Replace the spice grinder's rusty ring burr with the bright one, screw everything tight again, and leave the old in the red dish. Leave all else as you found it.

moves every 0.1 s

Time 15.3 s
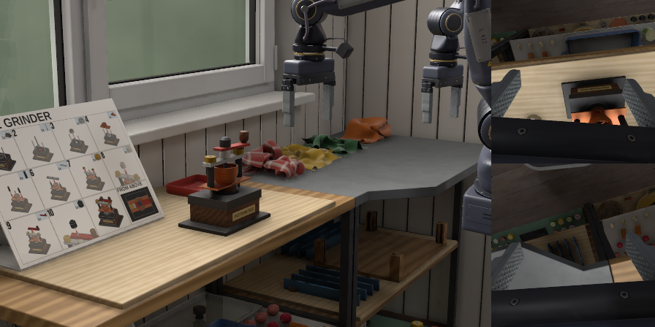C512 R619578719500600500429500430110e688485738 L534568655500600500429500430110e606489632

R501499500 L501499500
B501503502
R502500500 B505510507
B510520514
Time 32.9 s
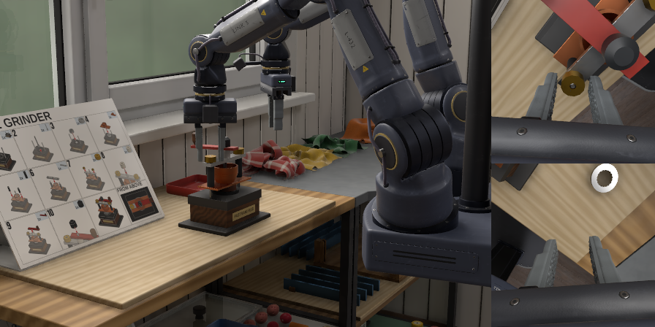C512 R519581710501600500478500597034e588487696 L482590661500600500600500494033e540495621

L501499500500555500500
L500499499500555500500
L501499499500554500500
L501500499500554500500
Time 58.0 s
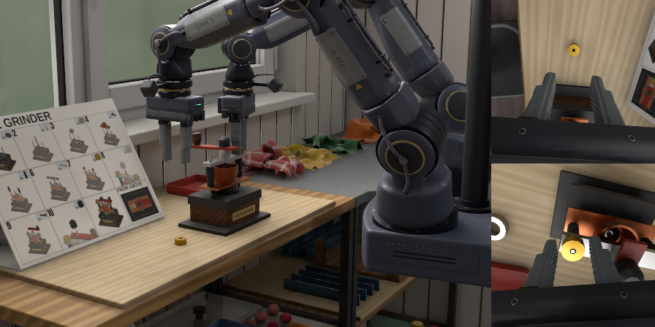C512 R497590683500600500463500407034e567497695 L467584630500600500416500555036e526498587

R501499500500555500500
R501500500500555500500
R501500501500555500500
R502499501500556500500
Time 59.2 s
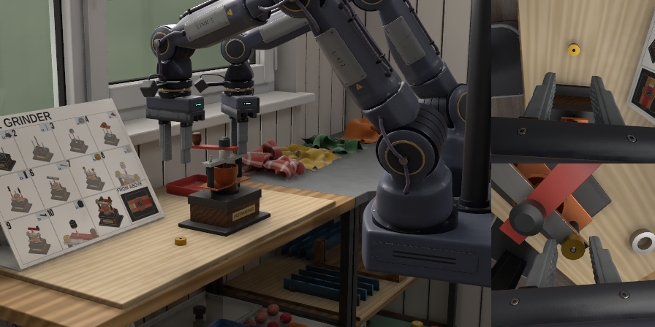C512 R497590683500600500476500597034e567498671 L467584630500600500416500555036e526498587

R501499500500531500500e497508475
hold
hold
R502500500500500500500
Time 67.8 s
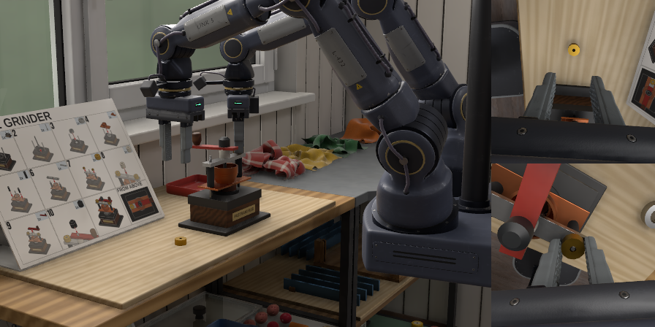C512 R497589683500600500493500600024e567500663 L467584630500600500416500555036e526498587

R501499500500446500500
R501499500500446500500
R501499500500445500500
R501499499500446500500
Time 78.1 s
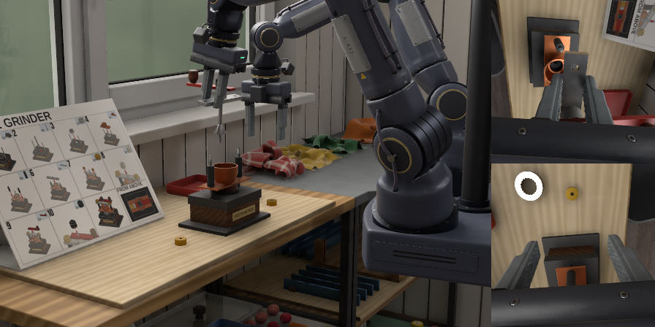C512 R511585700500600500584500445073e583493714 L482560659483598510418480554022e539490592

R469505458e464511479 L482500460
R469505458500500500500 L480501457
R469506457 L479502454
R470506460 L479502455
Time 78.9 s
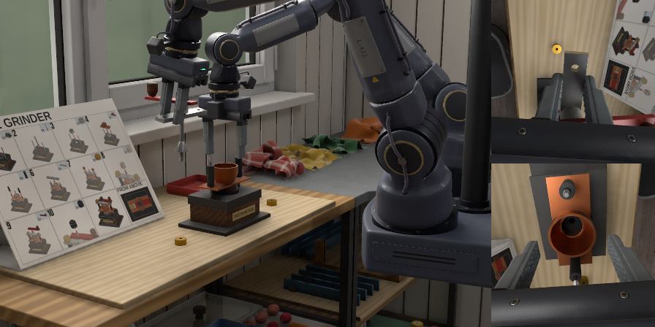C512 R490590672501600500584500445073e559504697 L464563623483598510418480554022e541490578

L496499488
R502499501 L500498496
hold
hold
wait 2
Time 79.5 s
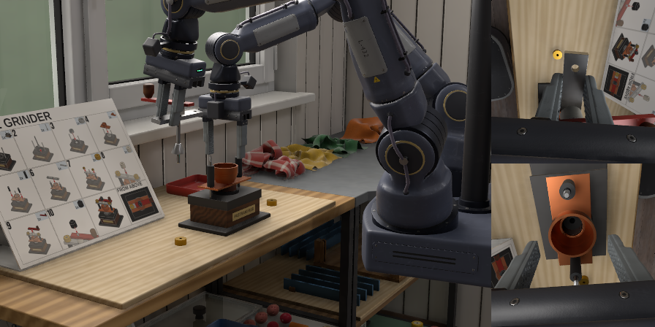C512 R490589672500600500584500445073e559504697 L463563621483598510418480554022e541490577

L502498502
R501499502
L502498502
hold
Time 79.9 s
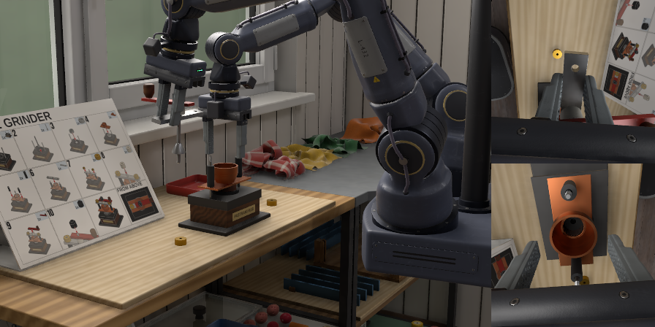C512 R490589672500600500584500445073e559504697 L464563621483598510418480554022e541490578

R502499500
hold
R501506500
R501518500
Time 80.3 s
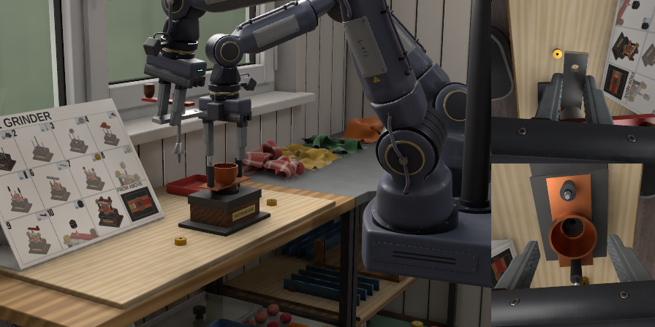C512 R490592672500600500584500445073e559504697 L464563621483598510418480554022e541490578

R502526500
R502527500
R501520500500500500460
R501508500500499500460
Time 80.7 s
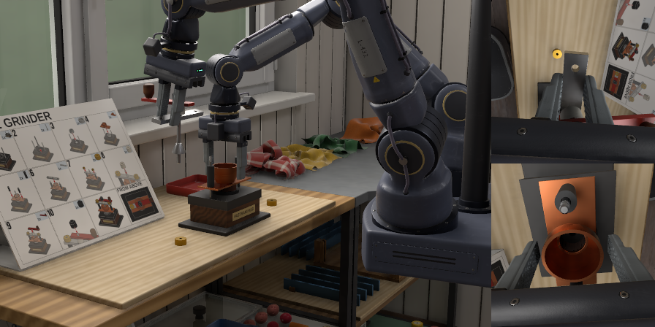C512 R490602672501600500584500445071e556508697 L463563621483598510418480554022e541490578

R501501501500499501460
R501499501500500501460
R502499501500500500490
R502499501500500500490
R501499500500500500490
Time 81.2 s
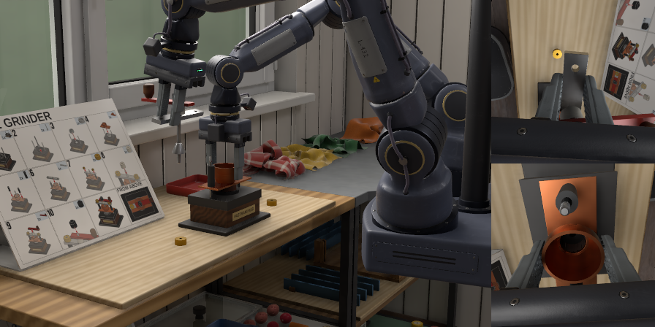C512 R490602672500600500584500446058e556508697 L463563621483598510418480554022e541490578

hold
hold
hold
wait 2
R501490501
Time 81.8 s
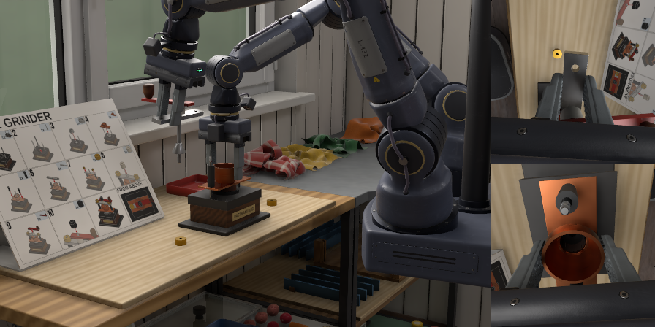C512 R490602672500600500584500446058e555508697 L464563621483598510418480554022e541490578

R501480501
R502473500
R502470500
R501469500
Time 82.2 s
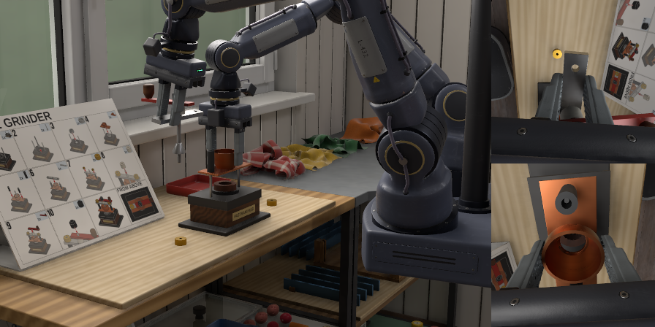C512 R490592672500600500584500446058e559505697 L464563621483598510418480554022e541490578

R501469500
R501471501
R500472502
R497475506
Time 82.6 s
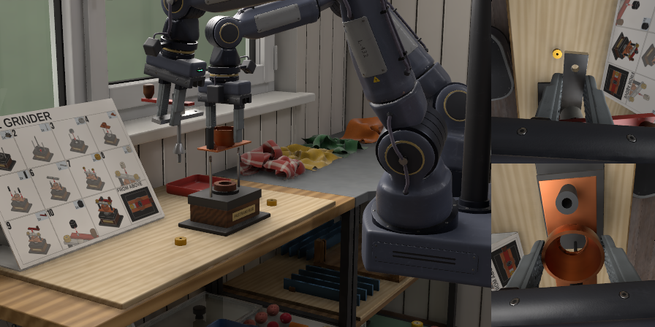C512 R490579672500600500584500446058e562502697 L464563621483598510418480554022e541490578

R493482510
R487493517
R483504522
R484516522
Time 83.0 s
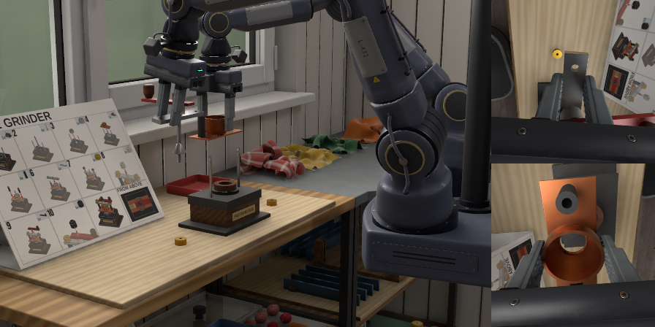C512 R484576679501600500584500446058e559505699 L463563621483598510418480554022e541490578

R487525518
R489529515
R490531515
R490530514
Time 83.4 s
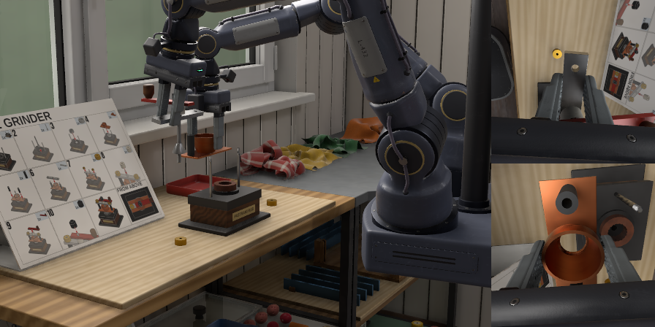C512 R478589686500600500584500446058e553512701 L463563621483598510418480554022e541490578

R490531515
R490531514
R489532515
R489530514
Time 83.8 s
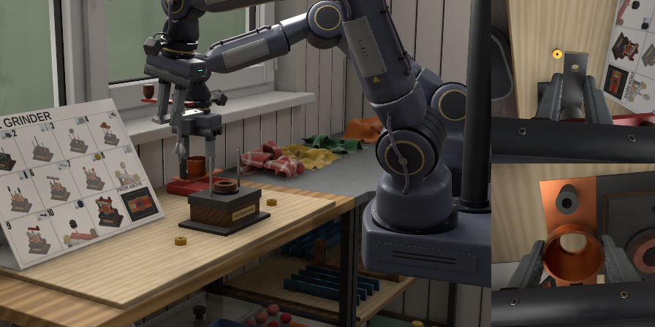C512 R473604692501600500584499446058e547521703 L464563621483598510418480554022e541490578

R490530514
R491529513
R492526512500501501500
R495520507
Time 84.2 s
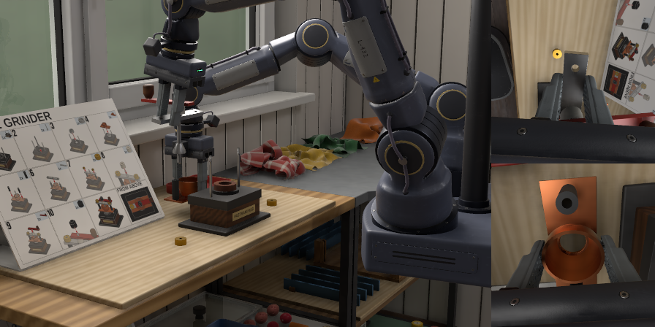C512 R468617698500600500584500445058e541530705 L463563621483598510418480554022e541490578

R499516504
R500512501
R501511500500500500515
R501506500
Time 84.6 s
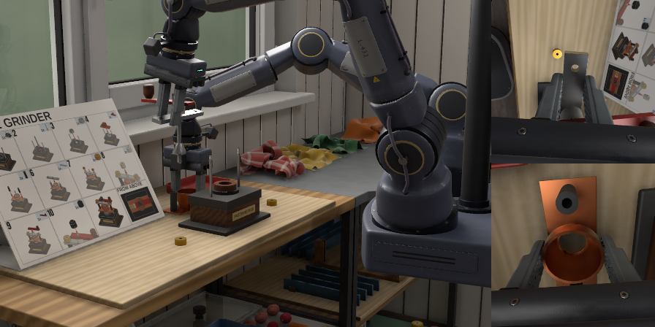C512 R467624699500600500583500445058e540535705 L464563621483598510418480554022e541490578

hold
hold
hold
hold
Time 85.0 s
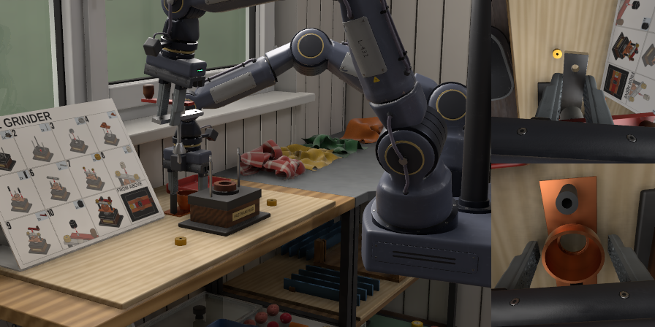C512 R467624699500600500583500445073e540535705 L464563621483598510418480554022e541490578

hold
hold
R502489500
R502478500
R503471499
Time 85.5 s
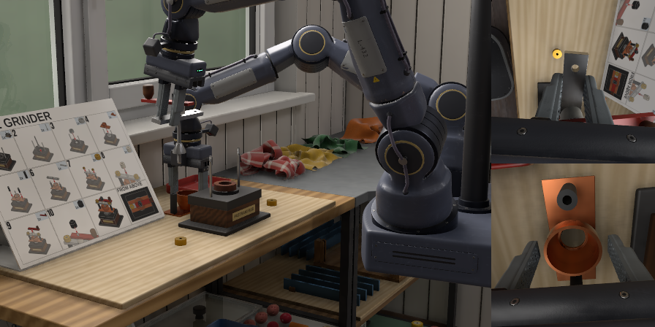C512 R467620699500600500583500445073e541532705 L463563621483598510418480554022e541490578

R506472495500500500493
R514472485
R522476475
R527476469
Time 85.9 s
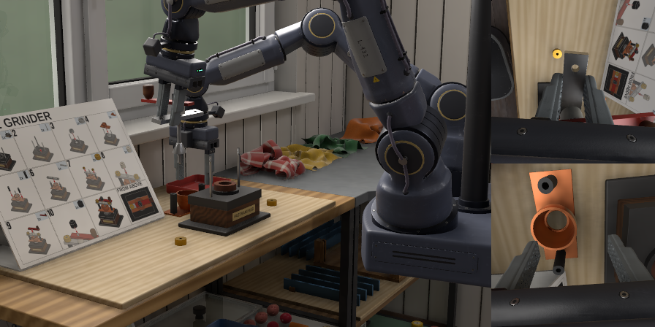C512 R472608693499600500583500445069e546522703 L464563621483598510418480554022e541490578

R530477467
R531477466
R529478467
R524481472
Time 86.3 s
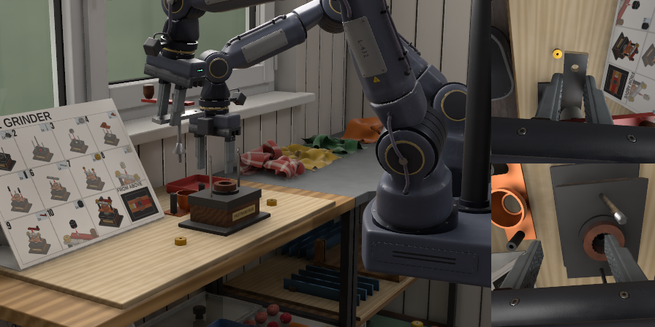C512 R485598678499600500583501445066e555509699 L464563621483598510418480554022e541490578

R519486480
R511492489
hold
hold
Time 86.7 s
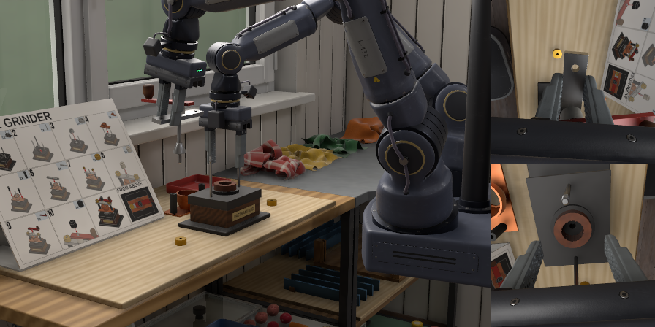C512 R490595672500600500583500445066e558505697 L464563621483598510418480554022e541490578

hold
R502512500
R502524500
R501528501
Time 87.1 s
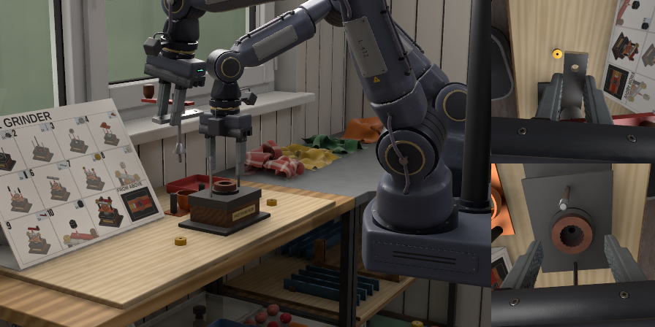C512 R490600672500600500583500445066e556507697 L464563621483598510418480554022e541490578

R501525501500499500460
R501515501500499500460
R501504500500499500460
hold
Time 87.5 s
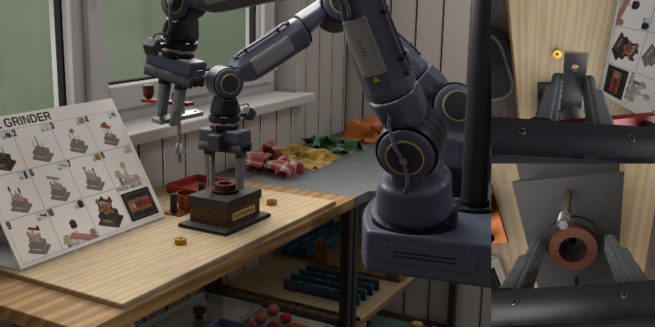C512 R490607672500600500584500446066e553510697 L463563621483598510418480554022e541490578

hold
R501499501500500500460
R501499501500500500490
R501499501500500500490
R501499501500500501490
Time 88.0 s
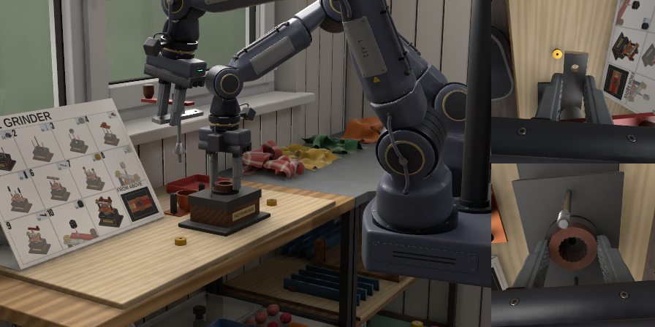C512 R490607672501600500584500446050e553510697 L464563621483598510418480554022e541490578

hold
hold
hold
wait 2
R501488501
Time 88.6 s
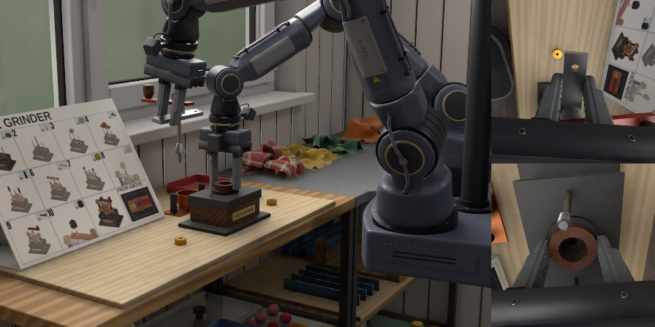C512 R490607672500600500584500446050e554510697 L463563621483598510418480554022e541490578

R501476503
R499467512
R496462521
R494461526
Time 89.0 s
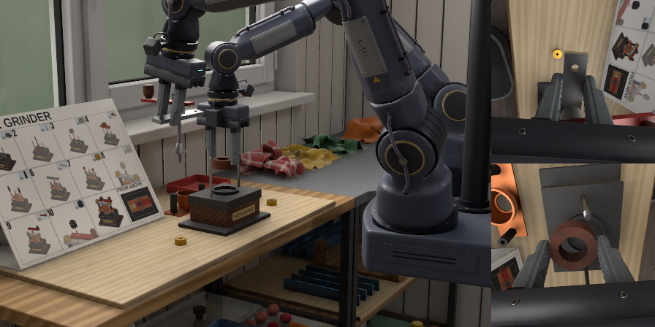C512 R488592679500600500584500446050e558506700 L464563621483598510418480554022e541490578

R494465528
R493482532
R492501536
R490516542
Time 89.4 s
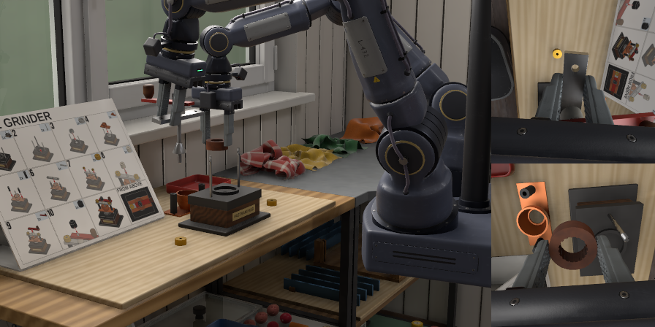C512 R484588693500600500584500446050e559506705 L464563621483598510418480554022e541490578

R489523546
R489524548
R489524548
R488524548
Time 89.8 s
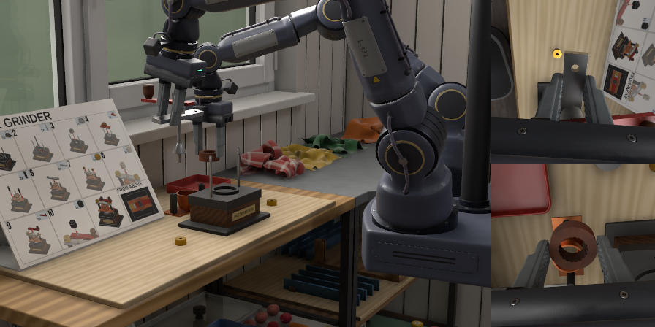C512 R478599714500600500584500446050e554515713 L464563621483598510418480554022e541490578

R488525548
R489525547
R489524546
R491520540
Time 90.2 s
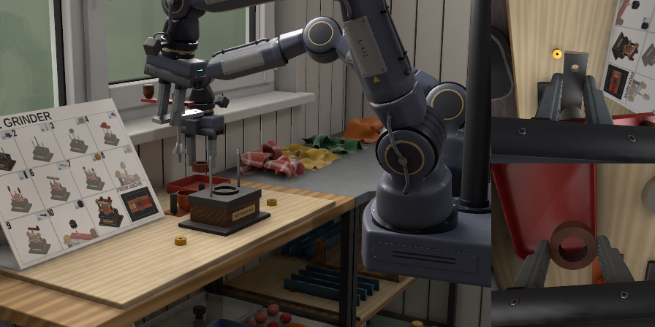C512 R473610735500600500584500446050e548529721 L464563622483598510418480554022e541490578

R493515531
R497508517
hold
hold
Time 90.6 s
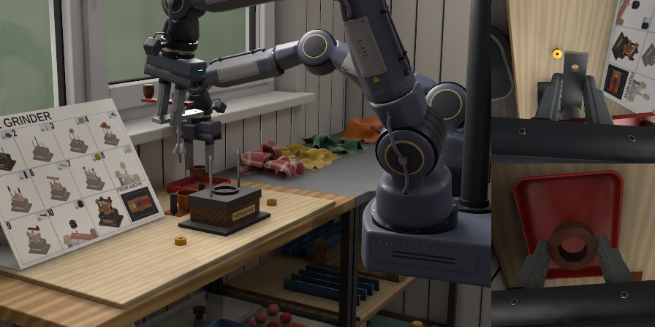C512 R471614741500600500584500446050e546536723 L464563622483598510418480554022e541490578

hold
L501498500
hold
R501498499
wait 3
R501510499
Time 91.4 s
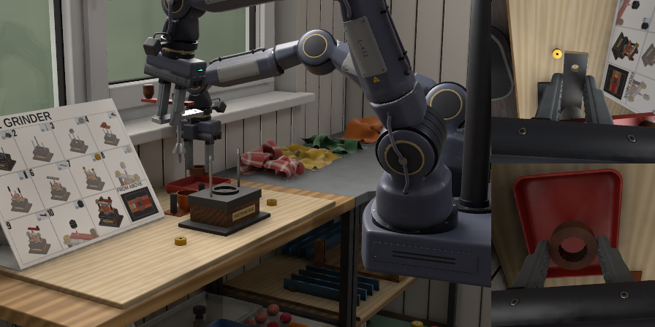C512 R471614741500600500584500446050e546536723 L464563622483598510418480554022e541490578

R501521499
R501524500
R501519501500500500517
R502510500
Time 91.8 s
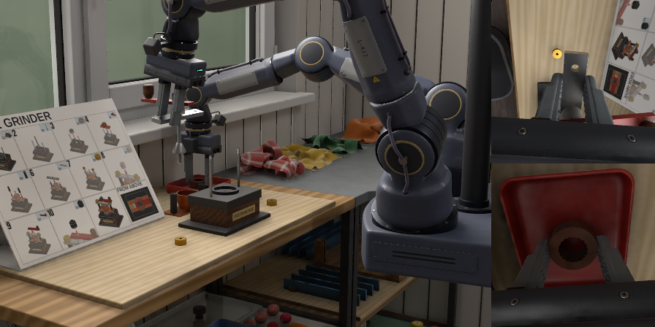C512 R471623741500600500584500446050e544541723 L463563622483598510418480554022e541490578

R501502500
hold
hold
hold
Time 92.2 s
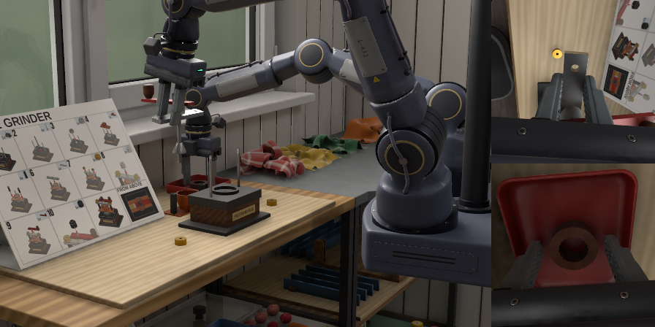C512 R471624741500600500584500446067e544542723 L464563621483598510418480554022e541490578

hold
hold
R502488499
R504478498
R513477493
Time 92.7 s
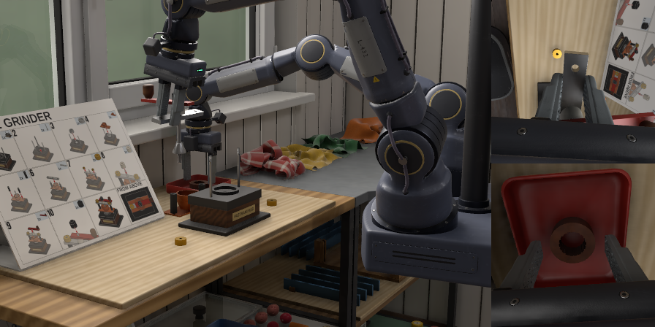C512 R471619740500600500584500446067e545538723 L463563622483598510418480554022e541490578

R525484486
R536487481500501500500
R544490477
R546492475
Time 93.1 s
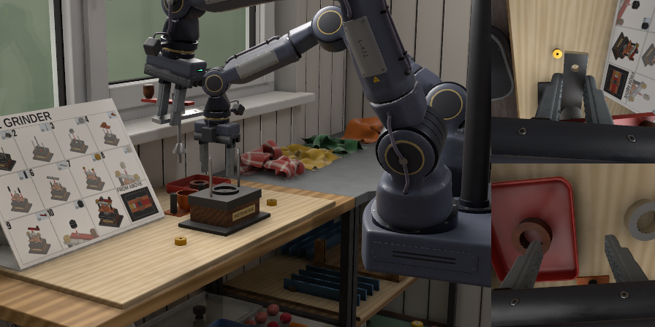C512 R486614733500600500584501445067e556520724 L464563621483598510418480554022e541490578

R547492473
R540493477
R531495483
R516497491
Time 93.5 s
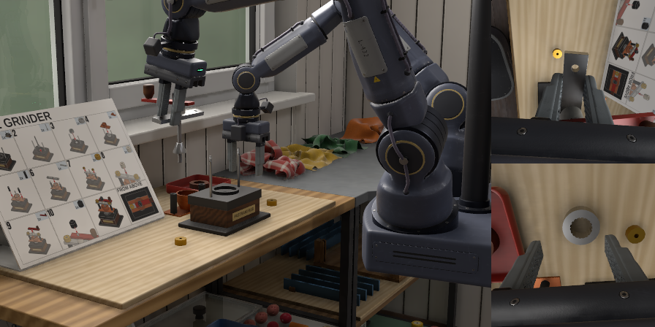C512 R503611723499600500584501445067e567507722 L464563621483598510418480554022e541490578

R506499498
R502500500
hold
R501500500
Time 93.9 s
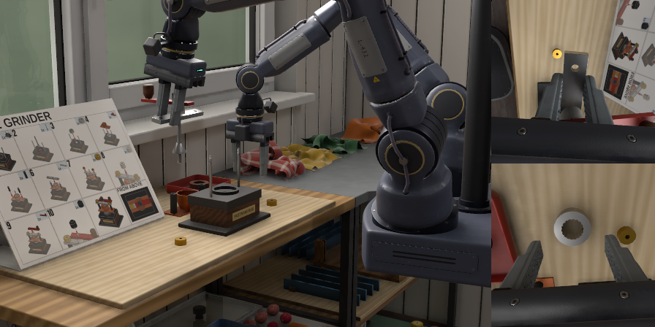C512 R504611722500600500584500445067e568507722 L463563622483598510418480554022e541490578

R501507500
R501516500
R501522500
R500523500
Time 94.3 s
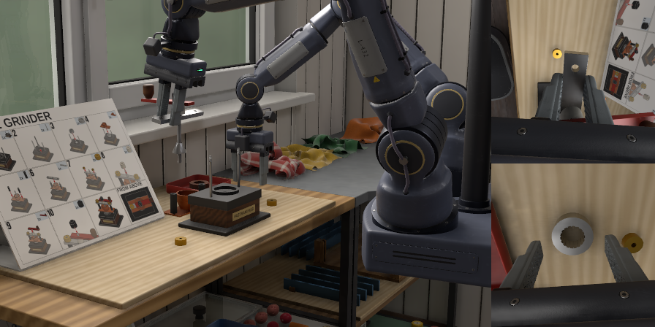C512 R504619723500600500584500445067e565510723 L464563622483598510418480554022e541490578

R501521500
R501517500500500500460
R501509500500500500460
R501502500500500500460
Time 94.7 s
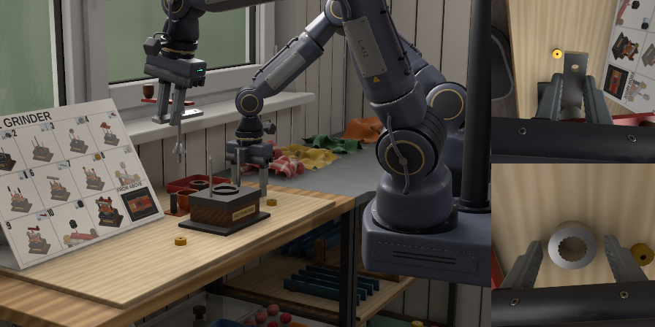C512 R504625723501600500584499445067e562513723 L464563621483598510418480554022e541490578

hold
hold
hold
hold
R501499500500499501460
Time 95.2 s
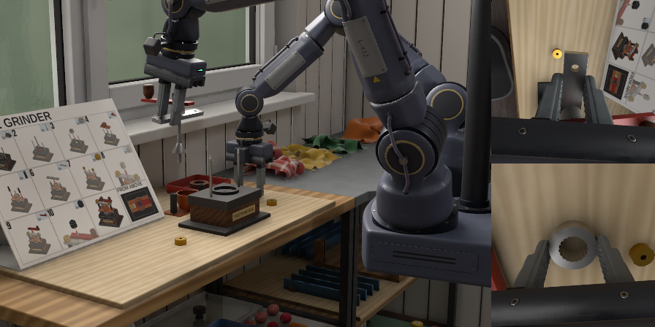C512 R504625723500600500584500445050e562513723 L464563621483598510418480554022e541490578

R501499500500499500460
R501499500500500500490
R501499500500500500490
R501499500500500500490
hold
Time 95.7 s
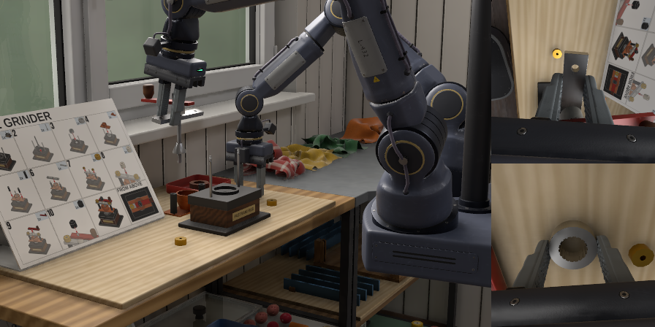C512 R504625723501600500584499446050e562513724 L464563621483598510418480554022e541490578

R501493500
R500483499
R499472492
R496465482501500500500
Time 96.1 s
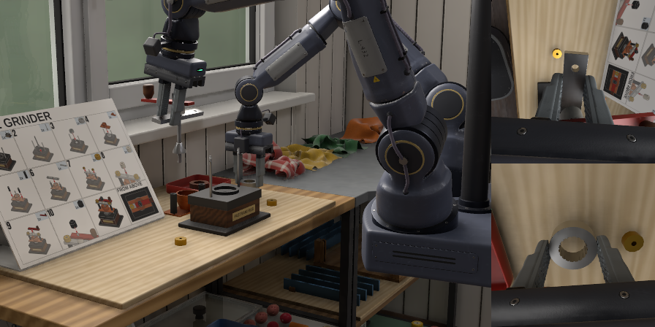C512 R503616720500600500584500446050e564510722 L464563622483598510418480554022e541490578

R493461473
R492459469
R492458468501500499500
R492459468
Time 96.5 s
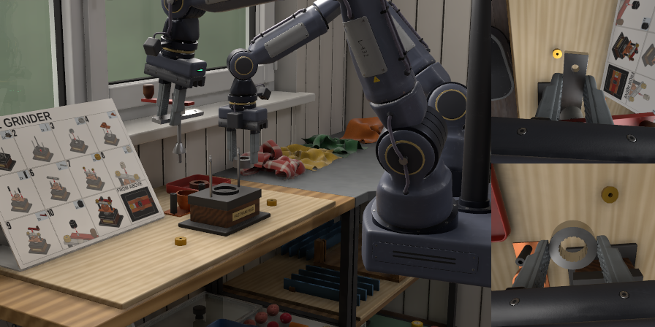C512 R499599707502600502584500446050e567503715 L464563621483598510418480554022e541490578

R492459467501501499500
R492460467
R490464463501500499500
R490475459
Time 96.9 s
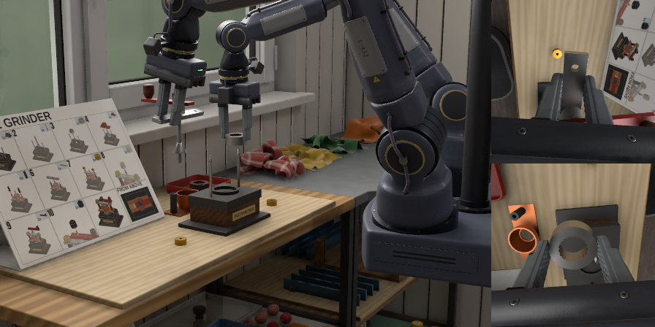C512 R495583691503600503584499445050e567500707 L464563621483598510418480554022e541490578

R489489455501500500500
R489506458501500500500
R491523466501500499500
R495538479
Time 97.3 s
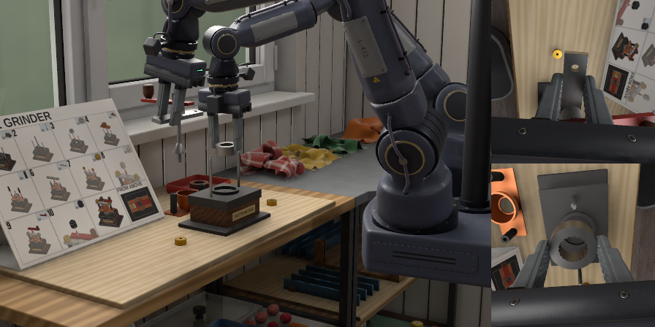C512 R490588674504600505584499445050e559504697 L463563621483598510418480554022e541490578

R498542490501500500500
R500537495
R501523497
R502510499
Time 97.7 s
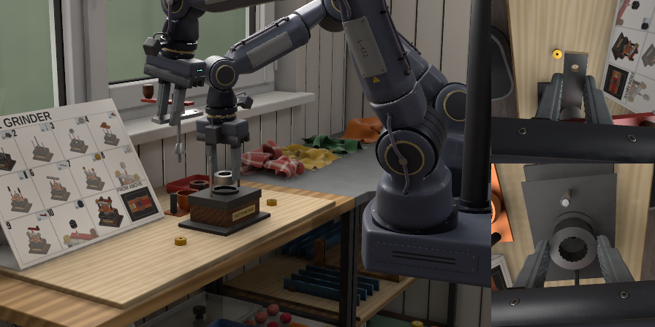C512 R490602672504600506584500445050e553509694 L463563621483598510418480554022e541490578

hold
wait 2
R501498500
R501500500
R501503500
